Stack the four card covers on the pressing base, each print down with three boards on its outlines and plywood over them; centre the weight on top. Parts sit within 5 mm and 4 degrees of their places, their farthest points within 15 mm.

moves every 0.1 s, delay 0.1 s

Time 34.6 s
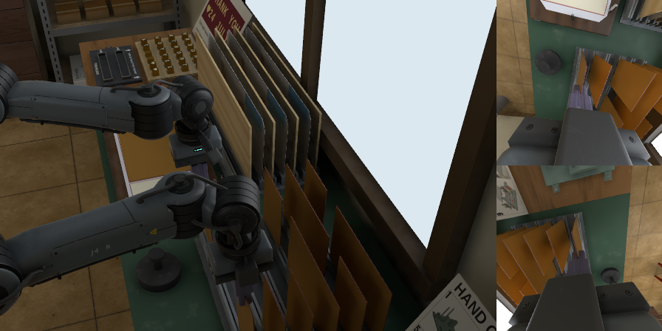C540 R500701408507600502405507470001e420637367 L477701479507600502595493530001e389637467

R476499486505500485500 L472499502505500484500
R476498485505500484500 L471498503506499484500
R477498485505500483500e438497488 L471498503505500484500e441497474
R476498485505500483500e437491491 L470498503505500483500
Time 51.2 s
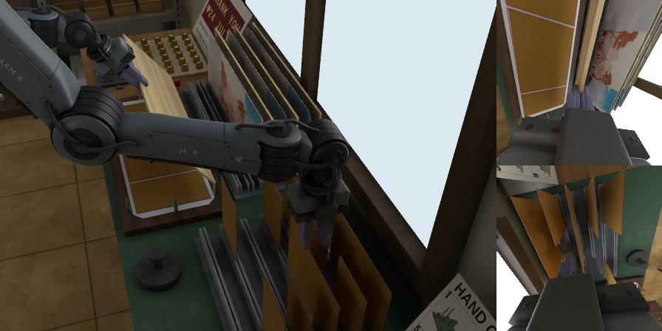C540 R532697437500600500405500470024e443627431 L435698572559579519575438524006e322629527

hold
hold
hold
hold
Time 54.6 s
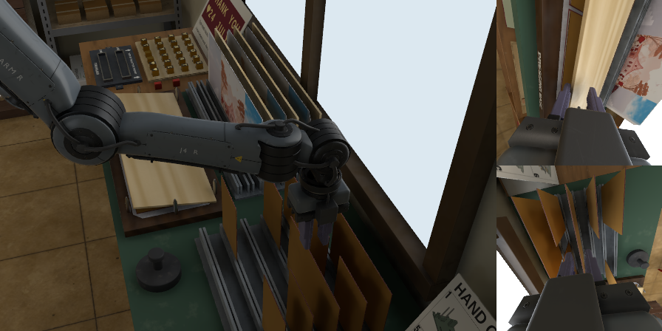C540 R532697437500600500405500469024e443627431 L419740566568571521567429522034e327632532

L489506497
L488496496
L489485497
L494472498500500501500
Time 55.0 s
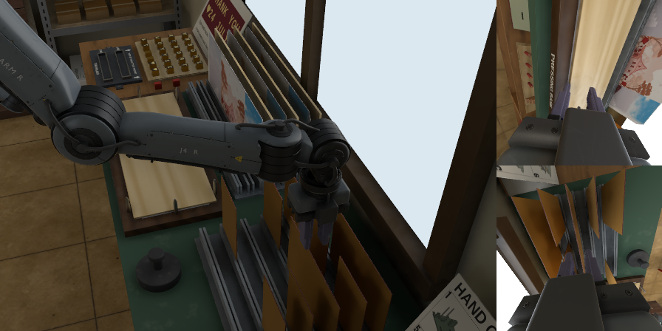C540 R532697437500600500405500469024e443627431 L414740565568571521567429522034e326632532

L500464501499500503500
L515465507498500507500e489493497
L529470513497500511500
L538472516496500513500
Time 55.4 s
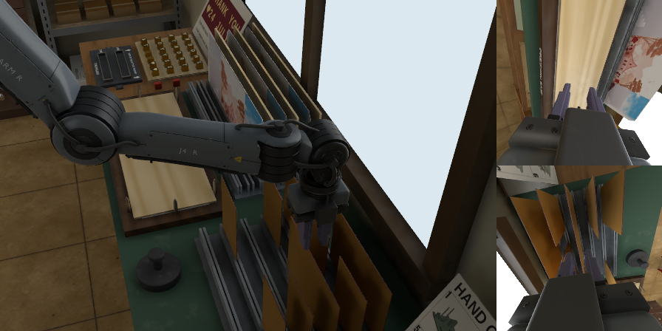C540 R532697437500600500405500470024e443627431 L417726567562576520573435523034e318627528

L539474516495500514500
L539475516495500515500
L540474517496500515500
L540474517496500515500
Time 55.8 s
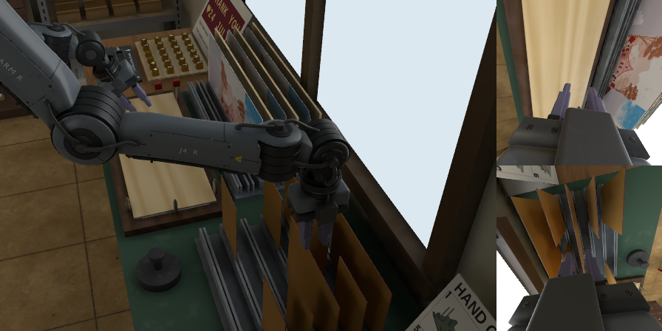C540 R532697437500600500405500469024e443627431 L435714574544589514585454527034e330633533

L538475517495500515497
L539476516495500514500
L541478517496500514500
L543482518496500513496
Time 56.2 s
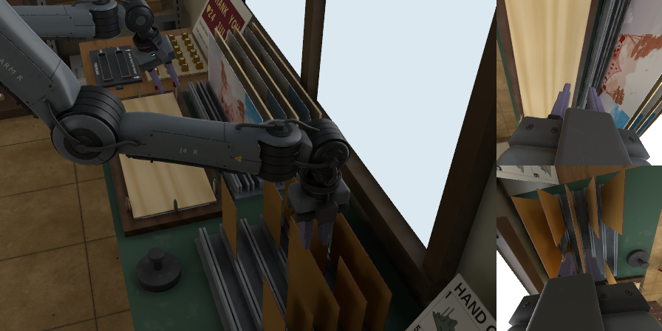C540 R532697437500600500405500469024e443627431 L452703582524597507592475529033e353640542

L545485519497499511497
L546490518497499509500
L546494519498500507496
L545496519498500506500
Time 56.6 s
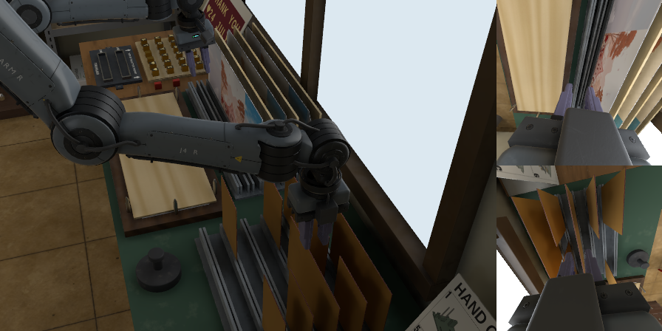C540 R532697437500600500405500469024e443627431 L473698590508600502595492531024e381638555

L542497518498500505500
L532498513499500503500
L520499508499499502500
L508501503
